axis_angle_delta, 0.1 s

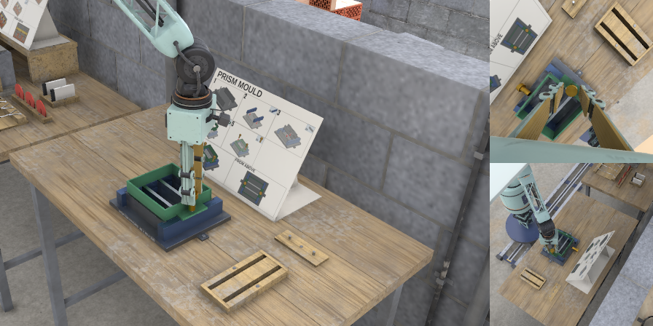R 671 -422 123, 0 0 -100, -88 -48 0, 43. Base. Camera -119 -1275 912, 64 56 -52, 68 -73 5

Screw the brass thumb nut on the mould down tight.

position: 0.0 0.0 0.0; rotation: 0.00 0.00 1.00 13.3
base: 0.0 0.0 0.0
